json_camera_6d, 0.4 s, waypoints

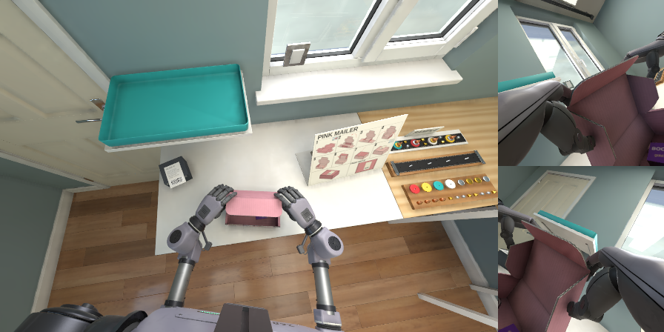R 125 135 684, -49 -32 82, -36 -78 -51, 48, tips 16 16 124, 23 79 125, 5 79 125, -14 80 122, -35 80 110. L -76 129 687, 53 -28 80, -40 75 53, 49, tips 16 -15 124, 23 -80 125, 5 -80 125, -14 -79 122, -35 -80 110. Base. Head 7 69. Camera 1644, 0 -36 -93
{"right": {"position": [0.125, 0.135, 0.684], "rotation": [-0.798, 0.541, -0.266, -0.357, -0.780, -0.514], "gripper": 0.048, "thumb": [0.016, 0.016, 0.124], "index": [0.023, 0.079, 0.125], "middle": [0.005, 0.079, 0.125], "ring": [-0.014, 0.080, 0.122], "little": [-0.035, 0.080, 0.110]}, "left": {"position": [-0.076, 0.129, 0.687], "rotation": [0.750, 0.598, -0.283, -0.397, 0.750, 0.529], "gripper": 0.049, "thumb": [0.016, -0.015, 0.124], "index": [0.023, -0.080, 0.125], "middle": [0.005, -0.080, 0.125], "ring": [-0.014, -0.079, 0.122], "little": [-0.035, -0.080, 0.110]}, "base": [0.000, 0.000, 0.000], "head": [0.121, 1.201]}

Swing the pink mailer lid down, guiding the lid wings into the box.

{"right": {"position": [0.126, 0.174, 0.704], "rotation": [-0.814, 0.575, -0.082, -0.371, -0.624, -0.688], "gripper": 0.049, "thumb": [0.018, 0.016, 0.124], "index": [0.023, 0.079, 0.125], "middle": [0.005, 0.079, 0.125], "ring": [-0.014, 0.080, 0.122], "little": [-0.035, 0.080, 0.110]}, "left": {"position": [-0.079, 0.167, 0.708], "rotation": [0.774, 0.626, -0.098, -0.395, 0.598, 0.697], "gripper": 0.049, "thumb": [0.018, -0.016, 0.125], "index": [0.023, -0.079, 0.124], "middle": [0.005, -0.080, 0.125], "ring": [-0.014, -0.080, 0.122], "little": [-0.035, -0.080, 0.110]}, "base": [0.000, 0.000, 0.000], "head": [0.122, 1.201]}
